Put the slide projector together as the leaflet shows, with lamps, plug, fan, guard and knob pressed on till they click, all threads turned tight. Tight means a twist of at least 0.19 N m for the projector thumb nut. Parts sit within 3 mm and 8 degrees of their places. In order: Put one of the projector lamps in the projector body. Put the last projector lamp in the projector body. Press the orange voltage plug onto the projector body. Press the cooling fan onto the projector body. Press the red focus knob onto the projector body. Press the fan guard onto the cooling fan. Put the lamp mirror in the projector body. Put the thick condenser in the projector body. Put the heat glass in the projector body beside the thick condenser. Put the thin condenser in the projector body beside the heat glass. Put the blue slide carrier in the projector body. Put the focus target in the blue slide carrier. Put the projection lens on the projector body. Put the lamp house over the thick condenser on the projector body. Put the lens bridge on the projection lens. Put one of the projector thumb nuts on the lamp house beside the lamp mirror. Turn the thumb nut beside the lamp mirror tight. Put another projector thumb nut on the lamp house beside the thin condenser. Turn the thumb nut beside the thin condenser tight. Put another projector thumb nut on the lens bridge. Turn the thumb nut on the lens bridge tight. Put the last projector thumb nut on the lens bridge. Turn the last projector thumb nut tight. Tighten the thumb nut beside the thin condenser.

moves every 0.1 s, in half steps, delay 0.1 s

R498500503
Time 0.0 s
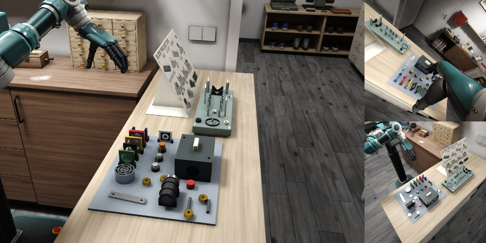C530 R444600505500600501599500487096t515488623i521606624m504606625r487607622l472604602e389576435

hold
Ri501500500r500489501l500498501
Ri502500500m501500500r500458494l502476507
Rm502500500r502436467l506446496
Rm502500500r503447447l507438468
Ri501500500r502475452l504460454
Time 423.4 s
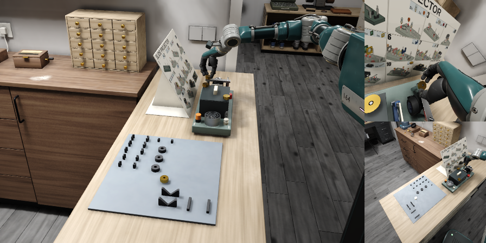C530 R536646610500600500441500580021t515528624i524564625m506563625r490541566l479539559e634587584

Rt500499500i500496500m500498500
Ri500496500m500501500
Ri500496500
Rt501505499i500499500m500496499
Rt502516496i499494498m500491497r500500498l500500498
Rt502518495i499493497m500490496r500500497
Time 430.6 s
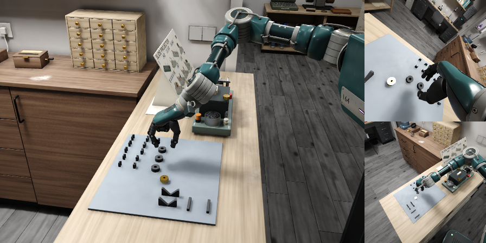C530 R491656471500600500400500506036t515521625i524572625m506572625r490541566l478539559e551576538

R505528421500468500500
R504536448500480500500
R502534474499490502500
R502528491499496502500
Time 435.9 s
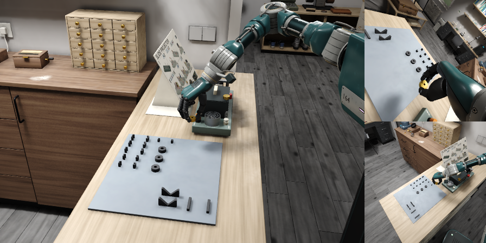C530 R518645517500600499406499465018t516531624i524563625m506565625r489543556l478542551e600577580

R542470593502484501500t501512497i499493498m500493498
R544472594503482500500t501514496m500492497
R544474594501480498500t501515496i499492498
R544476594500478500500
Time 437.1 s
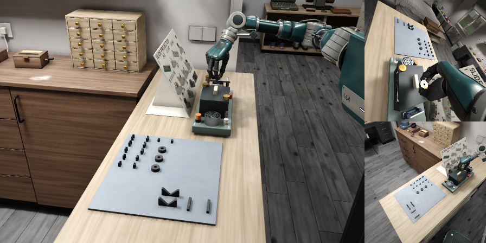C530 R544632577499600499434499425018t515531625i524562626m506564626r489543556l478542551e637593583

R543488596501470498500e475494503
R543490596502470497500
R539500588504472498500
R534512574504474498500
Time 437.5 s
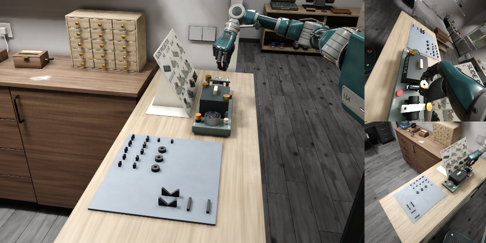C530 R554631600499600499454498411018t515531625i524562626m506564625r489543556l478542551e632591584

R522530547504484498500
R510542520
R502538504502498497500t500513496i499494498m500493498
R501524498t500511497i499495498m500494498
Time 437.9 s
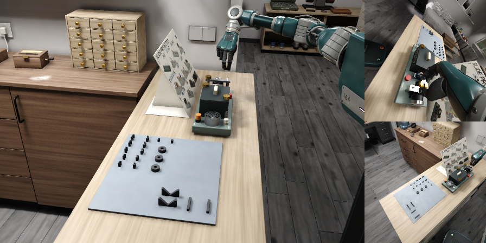C530 R557637607499600499460499408018t515531625i524562626m506564626r489543556l478542551e629589584

hold
R502502497
hold
hold
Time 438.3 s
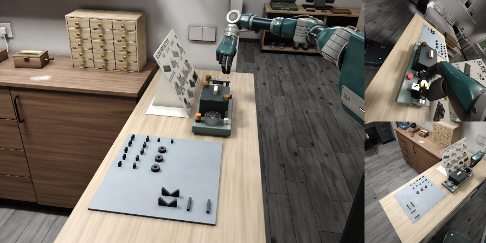C530 R557640607500600500461500408018t515530625i524563625m506565626r489543556l478542551e629589584

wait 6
R501498496
hold
hold
hold
R509504494
R513512493
R512514494
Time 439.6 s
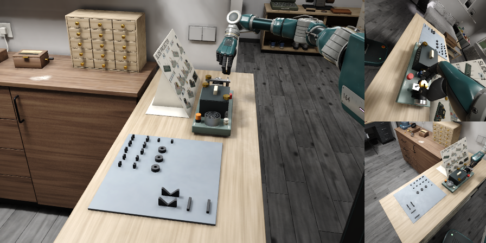C530 R558641606500600500461500408018t515530625i524563625m506565626r489543556l478542551e630589584

R505510496
hold
hold
R502498497
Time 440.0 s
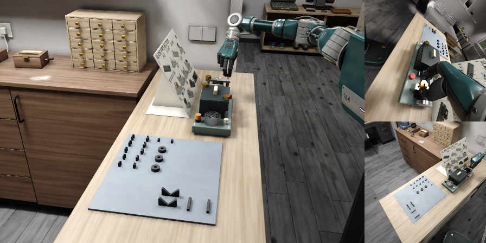C530 R558643606500600500461500408018t515530625i524563625m506565626r489543556l478542551e630590584

hold
Rt502511497
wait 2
R501504498
R503510500
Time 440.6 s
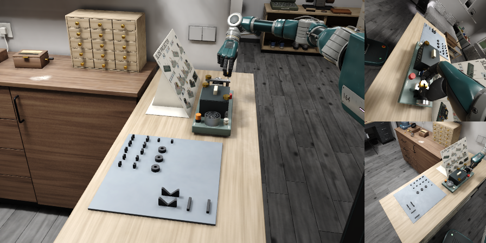C530 R559643606500600500461500408018t516530625i524563625m506565626r489543556l478542551e630590584

R503510500
R502508497
R502506497
hold
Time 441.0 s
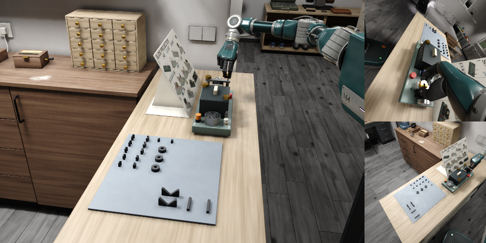C530 R559645607500600500461500408018t516530625i524563625m506565626r489543556l478542551e630590584

hold
hold
R502504497
R502508497
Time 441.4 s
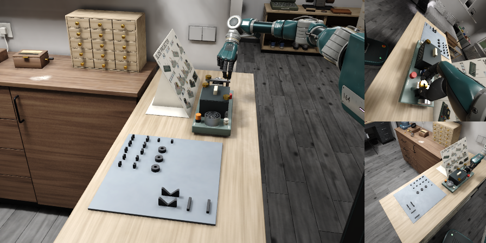C530 R559646607500600500461500408018t516530625i524563625m506565626r489543556l478542551e630590584

hold
R502500497
hold
R502500497
hold
Rt500510497i499494498
Rt500511497
Rt500512496i499493498m500493497
R502502497t500509498i499495499m500495498
Rt500503500i500498500m500498500
Rt500499500i500501500m500501500
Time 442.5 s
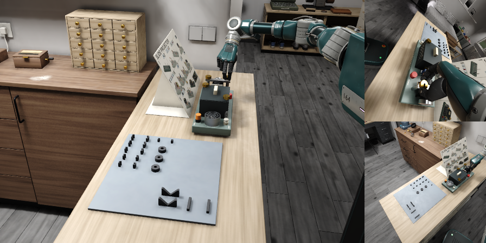C530 R559647606500600500461500408020t515529625i524563625m506565626r489543556l478542551e630589584

Rt500499500i500502500m500502500
Rt500498500i500503500m500502500
Rt500498500i500503500m500502500
R502498497t500494500i500505500m500505500r500499501l500499501
Rm500505500r500498504
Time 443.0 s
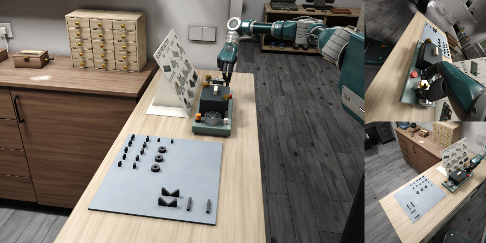C530 R559647607500600500461500408024t515527625i524566625m506567626r489543556l478542551e630590584

Rm500503500r500499504l501498505
Rt500499500r500499507l501499504
R505498496i500501500m500499500l501498504
R525496487r500499505l501499503
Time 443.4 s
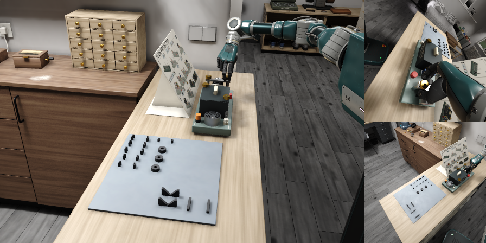C530 R559647607500600500461500408033t515523625i524570625m506571626r490541563l478539556e630590584

R543494480r500500502e547528491
R540494493r500500502l500500502e533520493
R519496512
R488500526l500500501
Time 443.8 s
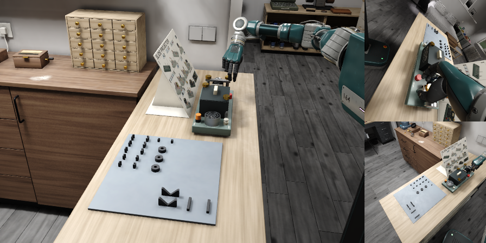C530 R566646606500600500460500408033t515523625i524570625m506570626r490540566l478539558e637593583

R460500530l500500501
R441496525502500501500m500499499
R434498517m498491498
R452500491i498495499m499491497
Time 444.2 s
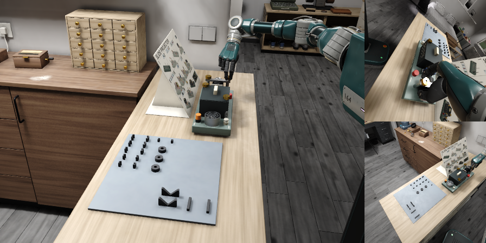C530 R555646610500600499461499408036t515523625i525576626m506572625r490540566l478539559e622587584

R480500464i498493499m500498499
R515496451i499498500
R541496456m500501501
R556498470i500501500m500501501
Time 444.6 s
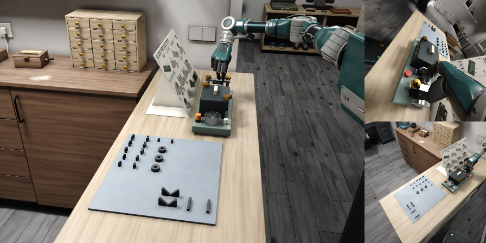C530 R556647604499600501461500408036t510519625i523570625m506570625r490540566l478539559e630590584

R559500482t505505499
R548498506t506508499
R527498531t502503499
R491500541t500501500
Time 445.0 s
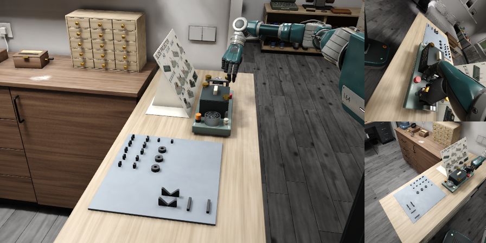C530 R565646605499600500461500408032t516524624i523570625m506570625r490540566l478539559e637593583

R461500538t499499500
R442498526
R437500517m498491498
R452500491m499492497
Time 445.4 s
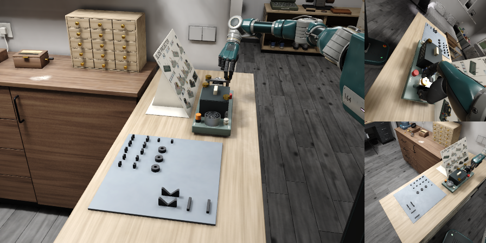C530 R555646611500600499461499408035t515523624i524575626m506572626r490540566l478539559e622586584

R481500463i499494499m500498499e503496502
R518498451i500498500e544510501
R542496454m500501501
R556496470i500501500m500501501
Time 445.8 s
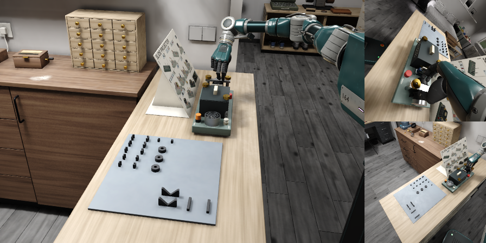C530 R556647604499600501461500408036t510518624i524570625m506570625r490540566l478539559e630588584

R559498482t506505500
R546498505t506509500
R526500532t501503500
R493500542t500501500
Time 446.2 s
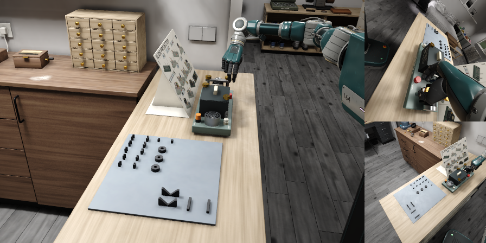C530 R565646604499600500461500408032t516524624i524571625m506570625r490540566l478539559e637590583

R462500536t499499500
R442498526
R435500516m498491498
R452500491i499494500m499491498
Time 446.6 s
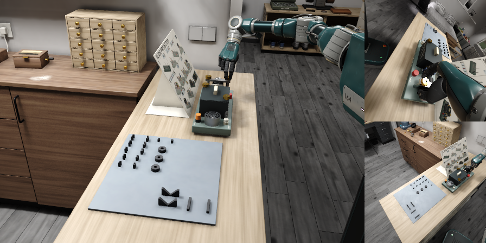C530 R557646610500600499461499408037t515523624i525577626m506573626r490540566l478539559e622585584

R481500463i499493500m500498500
R518498451i500498500
R541496456m501502500e560528498
R556496470i500501500
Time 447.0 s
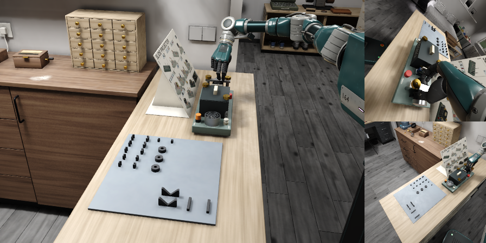C530 R556647604499600501461500408036t510519625i524569625m506570625r490540566l478539559e630588584

R559498482m500501500
R548498506t506508499
R526500532t502503500
R491502541t500501500
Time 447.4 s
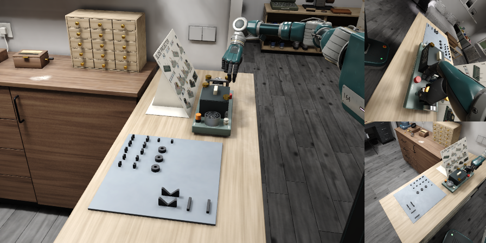C530 R565646604499600500461500408032t516523624i524570625m506571625r490540566l478539559e637591583

R462500536
R442496526t499499500
R437498517m498491498
R452500491m499491498
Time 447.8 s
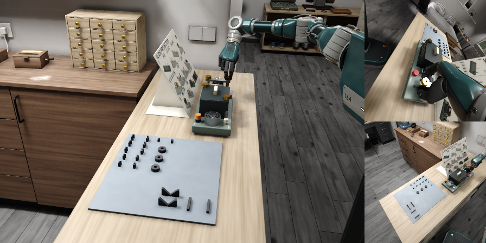C530 R555646611500600499461499408035t515523624i525576626m506572626r490540566l478539559e622585584

R481500463i498493499m500498499
R515498451i500498500
R541496456i500500499m500501500e560530498
R556498470i500501500
